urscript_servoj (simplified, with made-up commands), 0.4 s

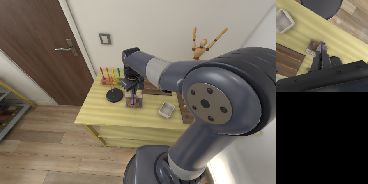R joints -32 16 90 1 74 167, 386 210 210, 0 1 -100, -71 70 1, 6. Torso joints 441. Base. Head 4 50. Camera 17 159 662, 64 4 -76, 7 -100 0
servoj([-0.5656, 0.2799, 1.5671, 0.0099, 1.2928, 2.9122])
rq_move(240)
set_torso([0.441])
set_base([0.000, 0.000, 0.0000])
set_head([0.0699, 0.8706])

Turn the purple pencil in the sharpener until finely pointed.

servoj([-0.5651, 0.2813, 1.5670, 0.0093, 1.2920, 2.9114])
rq_move(205)
set_base([0.000, 0.000, 0.0002])
set_head([0.0699, 0.8681])
